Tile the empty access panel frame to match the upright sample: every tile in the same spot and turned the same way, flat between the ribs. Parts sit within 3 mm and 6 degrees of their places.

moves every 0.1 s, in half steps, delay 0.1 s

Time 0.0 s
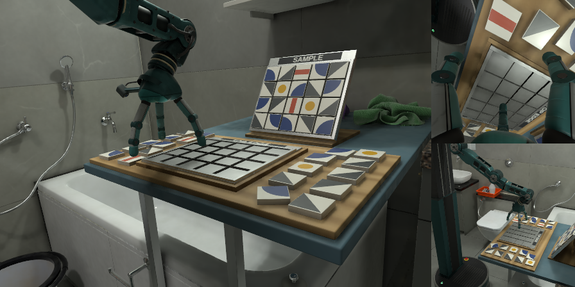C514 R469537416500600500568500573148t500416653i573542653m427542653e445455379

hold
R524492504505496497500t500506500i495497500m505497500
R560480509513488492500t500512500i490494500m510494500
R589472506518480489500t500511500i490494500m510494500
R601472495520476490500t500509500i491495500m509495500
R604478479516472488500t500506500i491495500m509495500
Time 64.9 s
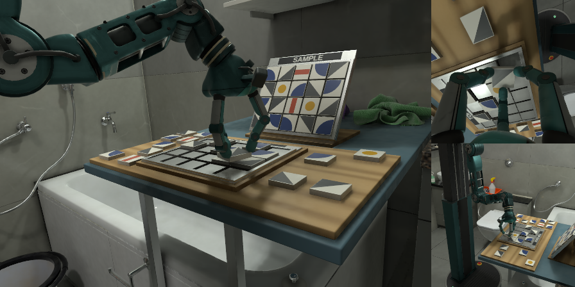C514 R504535385502600498400501496043t500472653i527515653m473515652e432492347

R458504514502462501500
R460504512501466503500
R475502507501480503500
hold
hold
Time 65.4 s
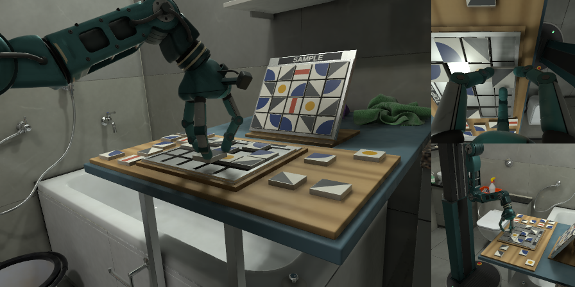C514 R495536387502600498405501469043t500472653i527515653m473515652e427492343

R502502501500500500500
hold
hold
R500508500
R501516498
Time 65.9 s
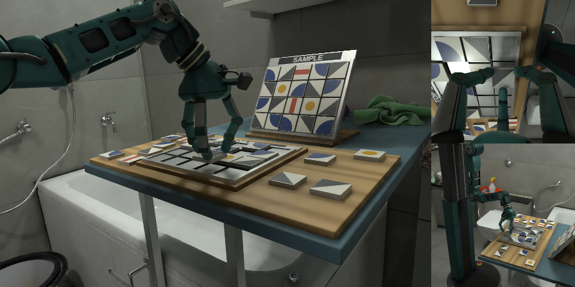C514 R495536387502600498405501468043t500472653i527515653m473515652e427492343

R499520497
R500518500
R500516500
R500510500
R500506500
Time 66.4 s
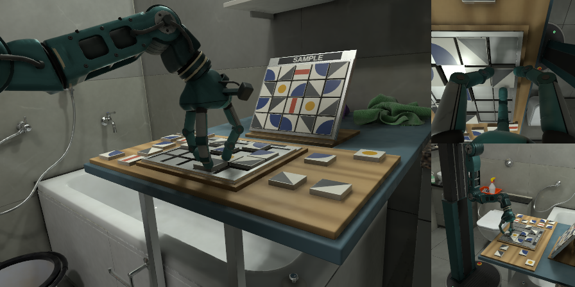C514 R495541387502600498405501469043t500472653i527515653m473515652e426492342

hold
hold
Rt500505498i492496497m504498498
Rt500500499i497498498m501499499
R500502500t500495499i502501499m498501500
Rt500493500i503502500m497502501
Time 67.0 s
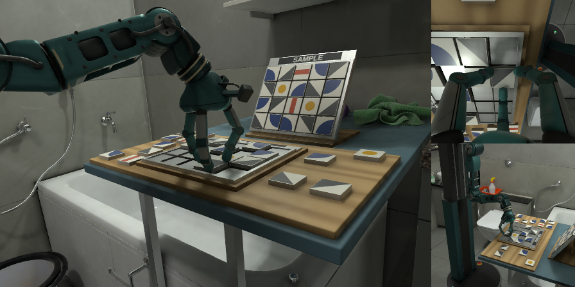C514 R495541387502600499405501468044t500472652i527515652m473516652e426492342

Rt500492501i504502500
R500500500t500494501
R500498500
R500496500t500497501
R510488495500504500500t500499500
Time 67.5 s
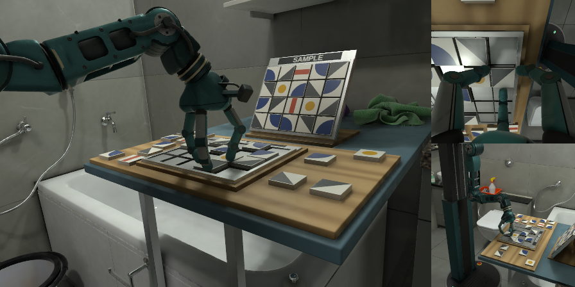C514 R495541387502600498405501469054t500463653i531518652m470517653e426492342

R528476484500512500500t500502500
R552476469502520501500
R574486454502528501500
R586496448503532499500
R589498447503532499500
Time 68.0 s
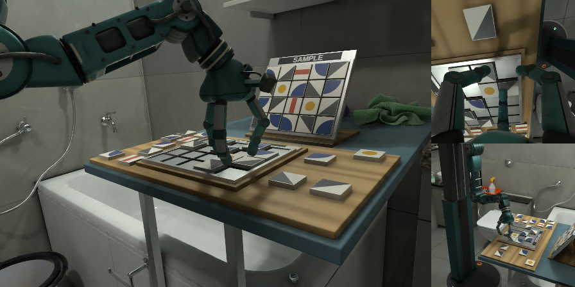C514 R510537378501600500401501488053t500465653i531518652m470517653e434492347

R589498445503530499500
R589498445503528499500
R587500446503526499500
R586502448501524498500
R576506455501520498500
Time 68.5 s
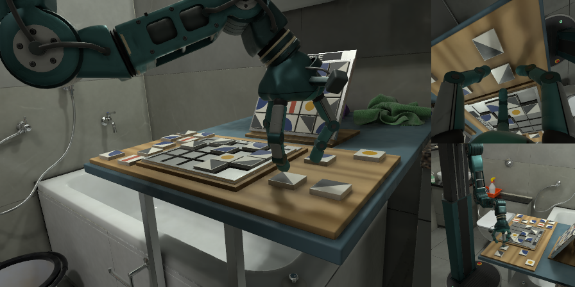C514 R533537364501600503401501513053t500465653i531518652m470517653e451490350

R558512464501514498500
R534514479501508498500
R513506492
R501500498499502497500
hold
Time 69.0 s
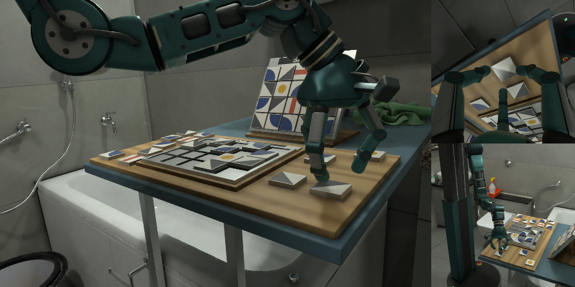C514 R542539359503600503402502521053t500465653i531518652m470517653e458488350

hold
R500512500
R499526502
R499528502
R500522500t500503500i498499500m503498500
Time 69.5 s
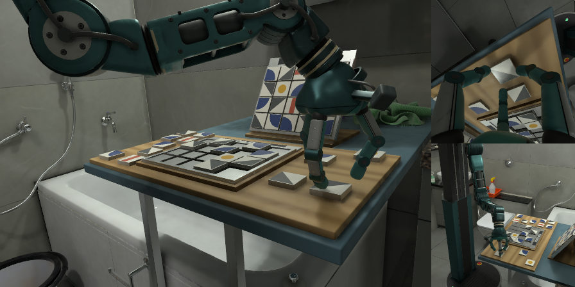C514 R542543359503600503402502521053t500465653i531518652m470517653e458488350

R500514500501500498500t500505500i496498500m505497500
R500508500t500505500
Rt500505500i501500500m505497500
Rt500506500m505497500
Rt500506499m506497499
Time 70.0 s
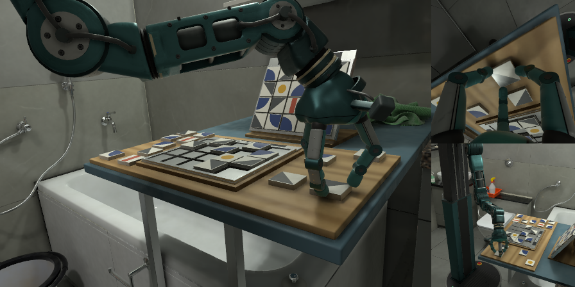C514 R542544359504600503402503521046t500471653i530517652m474515654e457488350

Rt500506499m507496499
Rt500504498i496498499m506496497
R498502499t500507497i492495498m510494496
hold
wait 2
R498500499
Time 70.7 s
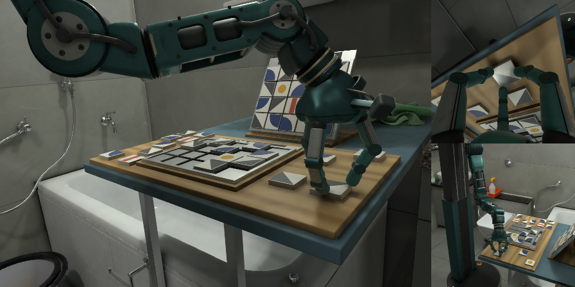C514 R542544359504600503402503521043t500472653i527515651m474515653e457488350

R500498500
R500484500
R498468506
R491458533
R485458567499498502500
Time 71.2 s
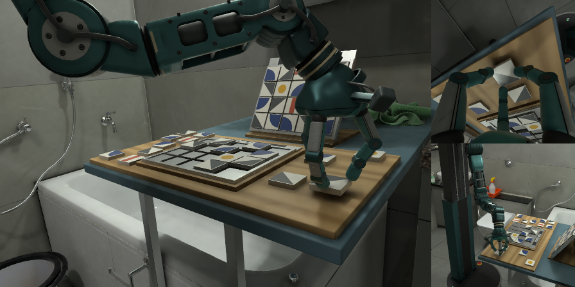C514 R541540360504600503402503521043t500472653i527516652m474515653e457488351

R481472593
R476490606
R474498613499498502500
R474500613
R474500612
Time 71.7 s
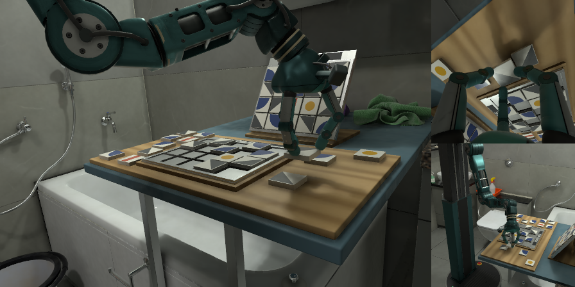C514 R535535386502600502402502519043t500472653i527516652m474515653e458486360

R476500608499500502500
R480502588
R485504565
R491504533
R498500512
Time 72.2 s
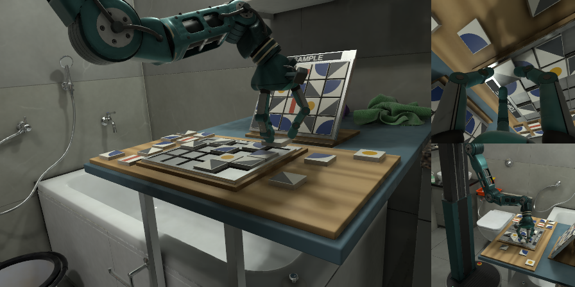C514 R530536409502600501402501519043t500472653i527516652m474515653e461483370

hold
hold
hold
hold
R500498500e500512500
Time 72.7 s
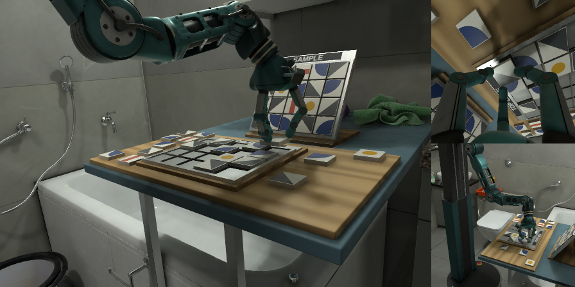C514 R530536410502600502402501519043t500472653i527516652m474515653e461483370

Re502522501
Re503528503
Re503530503
Re505534504
Re506536506
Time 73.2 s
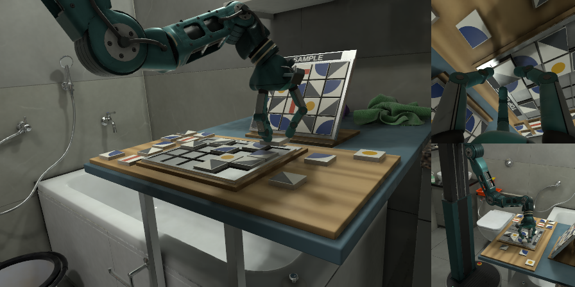C514 R530536409502600502402501519043t500472653i527516652m474515653e461490371

Re506534506
Re508534507
Re508530507
Re506526506
R500502500e506520506
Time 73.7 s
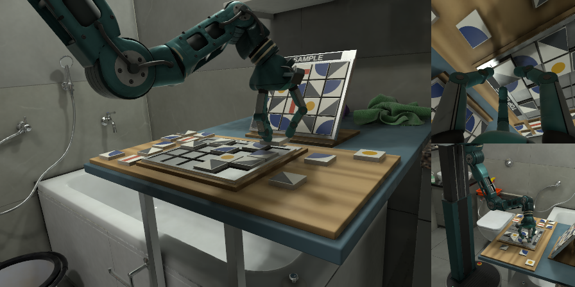C514 R530536409502600502402501519043t500472653i527516652m474515653e463499372

Re505514504
hold
hold
hold
R500510500497502501500
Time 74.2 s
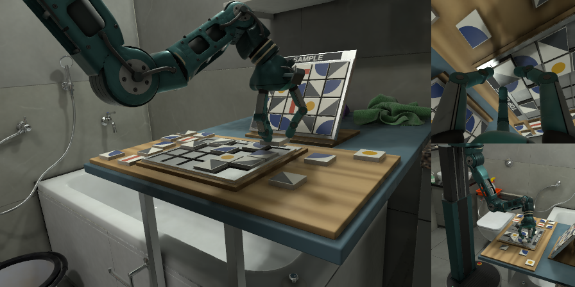C514 R530536410502600502402501519043t500472653i527516652m474515653e464501373

R502518501497504501500
R502520501
R500518500
R500514500
R500510500
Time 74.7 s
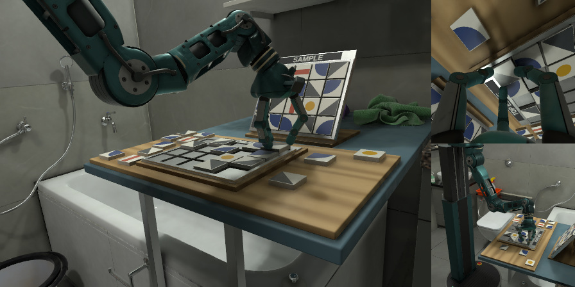C514 R530540410501600501402501521043t500472653i527516652m474515653e463501373

R500506500
hold
hold
Rt500506498i496498498m508495497
Rt500501499i499499499m503498498
Rt500495500i502501500m497501499
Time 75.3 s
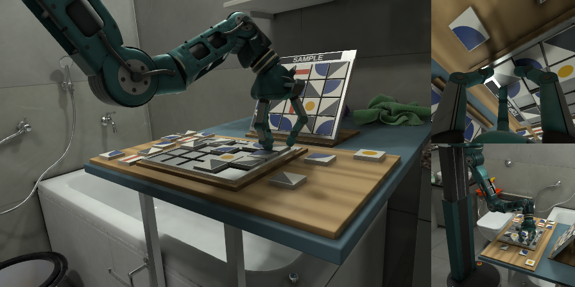C514 R530541410501600501402501521043t500471653i527516652m474515653e463501372

Rt500494500i503502501m495503500
Rt500494500
Rt500497500m494503501
Rt500499500m495503501
hold
R500500500i503502501m496502501
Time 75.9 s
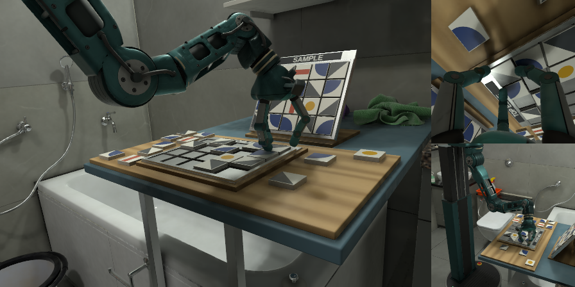C514 R530541410501600501402501521052t500465652i529517652m470517652e463501372

R500496500
R512488495
R535476490m501500500
R562476482501500498500i500500499m502499500
R588486474i499499500
R603496468503500499500
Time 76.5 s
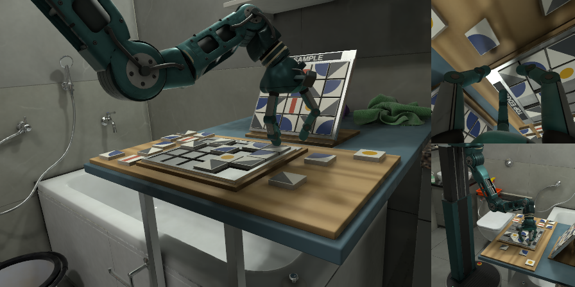C514 R540537407502600501402501521055t500465652i531518652m468518653e471496373

R607498467m501499500
R605500467
R605500469
R593506473501498496500
R569512480
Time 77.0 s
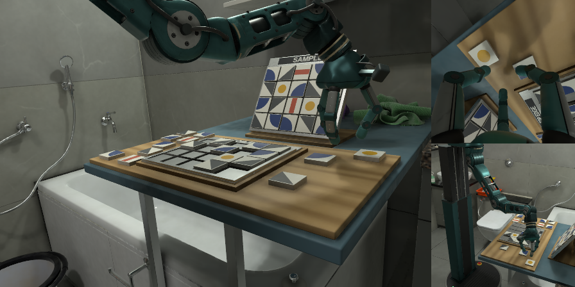C514 R568537398501600502402501521053t500465652i530517653m470517653e491480373

R542514488
R518506495
hold
hold
R499514502
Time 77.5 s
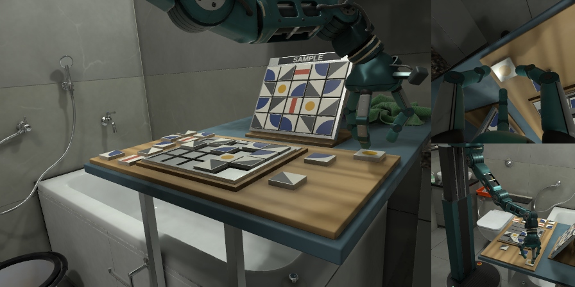C514 R575539396503600502402502520053t500465652i530517653m470517653e496474373

R500526500503502499500
R500528500
R500522500t500503500i497498500m503498500
R499514502t500505500i495497500m505497500
R499506502t500505500i495497500m505497500
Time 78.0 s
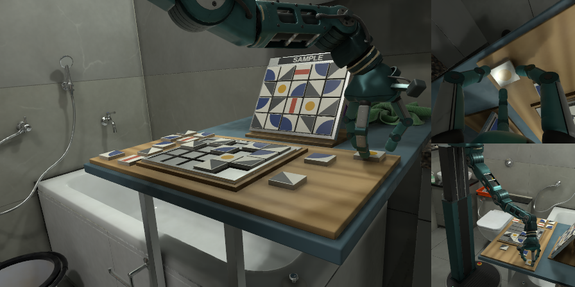C514 R575544396503600503402502521050t500467652i529517653m471517653e497473373

Rt500505500i499500500m505497500
R500504500t500505500i500500499m506497499
Rt500505500m506497499
Rt500502499i495497498m505497498
Rt500506497i490494497m509495496
R500504500m510494496
R500502500t500506498
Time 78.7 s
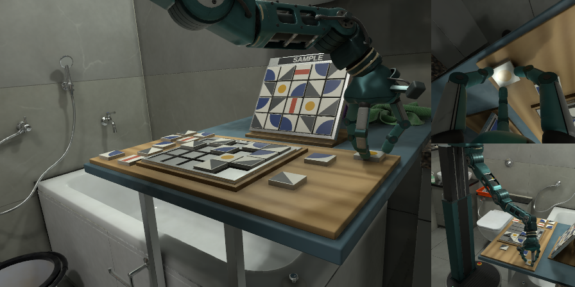C514 R575544396503600503402503521043t500471652i525515652m473515653e497473373

hold
hold
R501500503
R501498503
R500484500
R496470501
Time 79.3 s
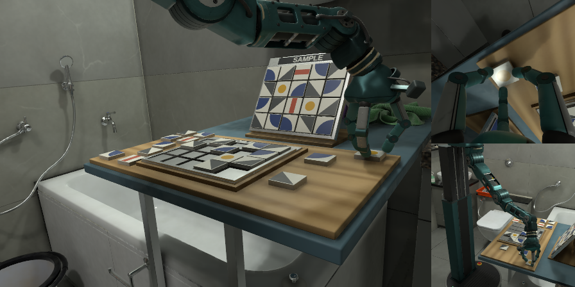C514 R575543396503600503402502521041t500471652i524514651m474515653e496473373

R472460510
R443458519
R417472530
R400488535497498501500
R392498536
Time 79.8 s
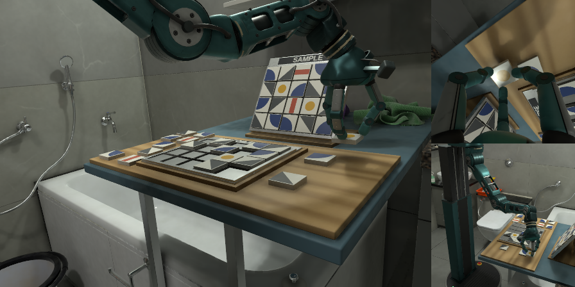C514 R559535402504600503402503520041t500471653i523513651m474515653e482488373

R391500538499500504500
R391502538
R393502539
R393502539
R391500538
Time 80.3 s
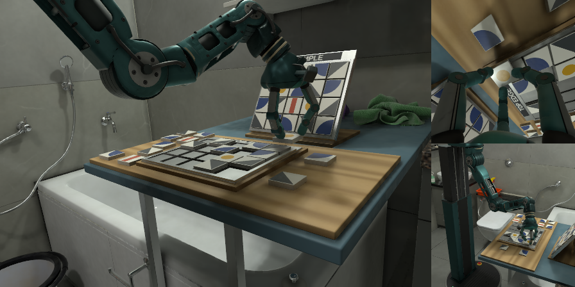C514 R531535412503600503402502520041t500471653i523513651m474515653e464500374

R391500538497500501500
R391502538
R393502539499500504500
R395502538
R410502532
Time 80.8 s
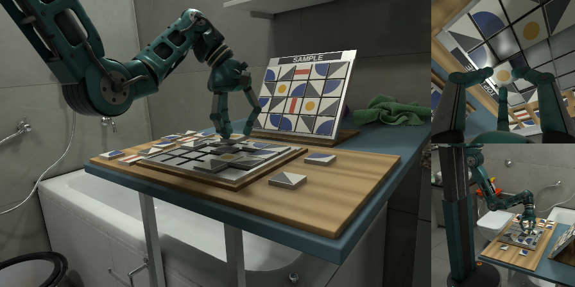C514 R502535422502600502402502520041t500471653i523513651m474515653e450505375

R433504525
R462504515
R486502506
hold
hold
